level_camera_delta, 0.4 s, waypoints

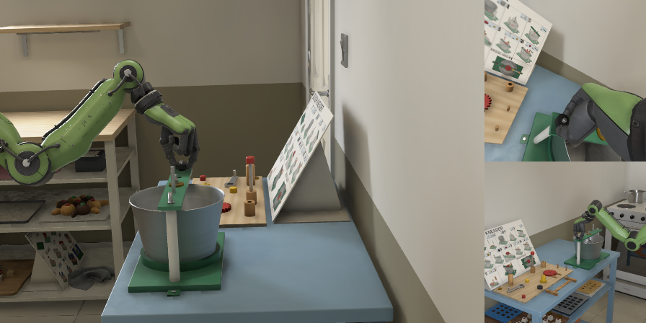R -151 382 1549, 0 100 0, 95 0 -32, 10, tips 17 30 124, 16 67 125, 7 43 64, -10 42 57. Base. Camera 571, -1 24 97, 100 3 0

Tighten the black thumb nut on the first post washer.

R501499496500501500490t514545473i509449468m500500500r500500499 B500500499
